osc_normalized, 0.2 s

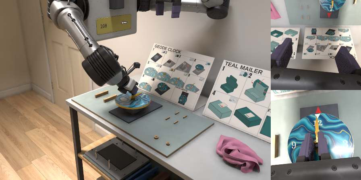R 172 39 133, -6 71 -71, 100 8 -1, 12. L 275 145 503, 1 -5 -100, -98 18 -2, 94. Base. Camera 1006 -779 670, -64 64 -42, 70 71 1

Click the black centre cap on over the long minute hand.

[0.000, 0.000, 0.000, 0.000, 0.000, 0.000, 0.82, 0.000, 0.000, 0.000, 0.000, 0.000, 0.000, -1.00, 0.000, 0.000, 0.000]
